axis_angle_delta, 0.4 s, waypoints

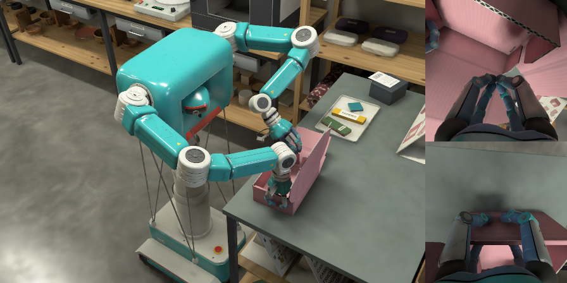R 513 -110 38, 0 0 -100, -76 65 0, 32, tips 0 -19 121, 19 0 120, 0 27 121, -26 0 121. L 471 78 119, 71 4 -70, -67 31 -67, 4, tips 0 9 123, 8 0 124, 0 -9 124, -9 0 124. Base. Camera 1001 -1045 1206, -48 59 -65, 80 59 -6

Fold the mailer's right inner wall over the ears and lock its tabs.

right position: 0.0 -0.4 -1.3; rotation: -0.89 0.40 -0.22 1.0; gripper: 1.7; thumb: 0.0 0.4 -0.1; index: -0.8 0.0 -0.3; middle: 0.0 -0.8 -0.2; ring: 0.8 0.0 -0.1
left position: -1.1 -1.5 0.6; rotation: 0.64 0.28 -0.72 29.6; gripper: 0.1; thumb: 0.0 -0.7 -0.2; index: -1.0 0.0 -0.4; middle: 0.0 0.9 -0.3; ring: 0.9 0.0 -0.3
base: 0.0 0.0 0.0
